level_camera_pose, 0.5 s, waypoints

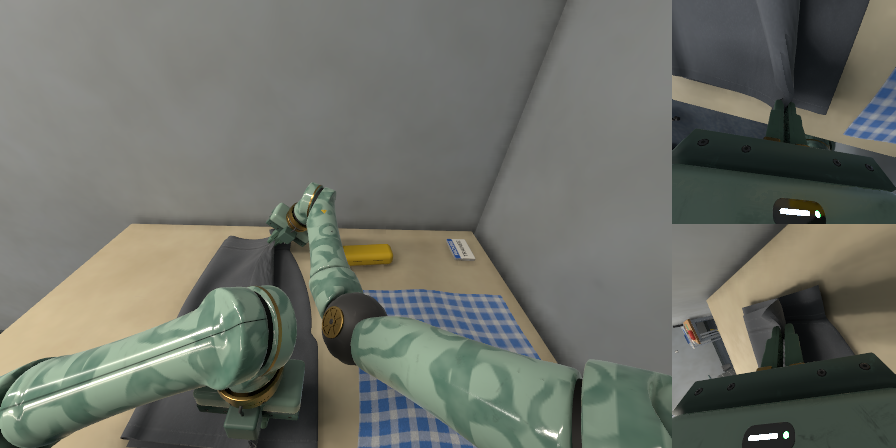R -168 440 540, -62 73 28, 75 66 -4, 5. L -106 418 132, -12 99 1, 99 12 -4, 4. Base. Head -26 35. Camera 1290, 0 58 81, 100 0 0
R458610385438573528575566496005 L474604283488599501599512496004 B500500500 E500500

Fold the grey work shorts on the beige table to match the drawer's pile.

R462614385432567528569572497006 L480612283472596502596528496006
